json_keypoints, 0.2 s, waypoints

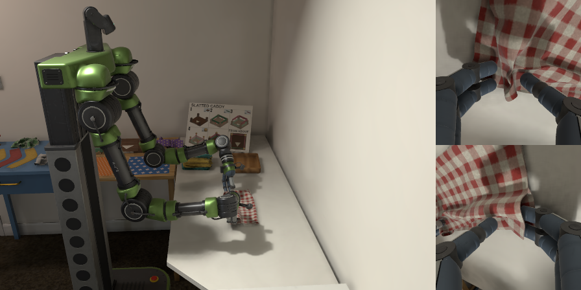R 563 -107 35, 13 50 -85, -22 -83 -52, 24, tips 0 -21 146, 12 19 147, -12 20 147. L 562 112 29, 3 -14 -99, 25 -96 14, 27, tips 0 23 145, 12 -21 146, -12 -21 146. Base. Camera 427 -1431 914, 5 92 -38, 100 -5 0
{"right": {"points": [547.7, -167.2, 137.1, 567.6, -88.5, 46.0, 557.9, -124.7, 23.2], "thumb": [0.0, -21.4, 145.6], "index": [11.5, 19.5, 146.7], "middle": [-11.5, 19.8, 146.6]}, "left": {"points": [557.7, 129.2, 147.5, 567.3, 90.0, 32.1, 555.8, 134.6, 25.4], "thumb": [0.0, 22.6, 145.2], "index": [11.5, -21.1, 146.5], "middle": [-11.5, -21.0, 146.5]}, "base": [0.0, 0.0, 0.000]}

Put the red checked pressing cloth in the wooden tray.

{"right": {"points": [544.8, -176.2, 140.9, 565.2, -95.5, 51.1, 554.4, -135.9, 25.7], "thumb": [0.0, -23.1, 145.5], "index": [11.5, 22.3, 146.7], "middle": [-11.5, 22.3, 146.7]}, "left": {"points": [557.9, 129.1, 155.4, 568.0, 87.1, 40.3, 555.0, 138.2, 32.9], "thumb": [0.0, 25.5, 145.3], "index": [11.5, -24.6, 146.5], "middle": [-11.5, -24.2, 146.5]}, "base": [0.1, -0.4, 0.000]}
